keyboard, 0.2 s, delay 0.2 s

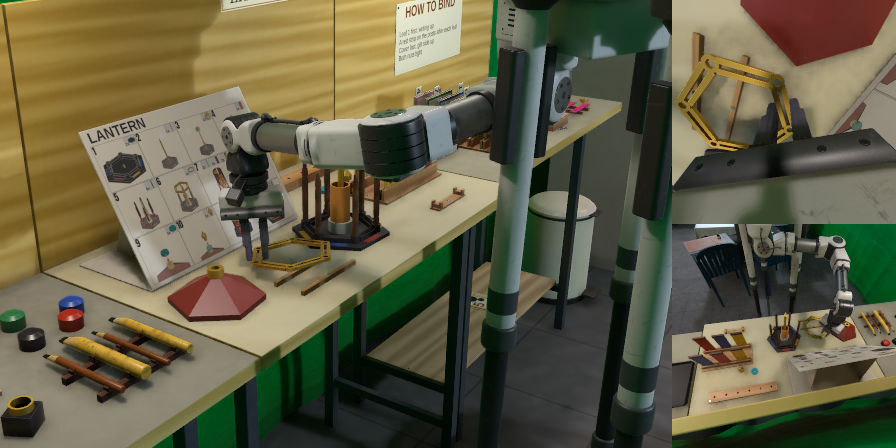R -144 642 1430, 7 100 -6, -100 7 -3, 18. Base. Camera 677, 0 38 93, 100 0 0

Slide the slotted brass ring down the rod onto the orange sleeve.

> d3 r44 w5 q1 j1 x18
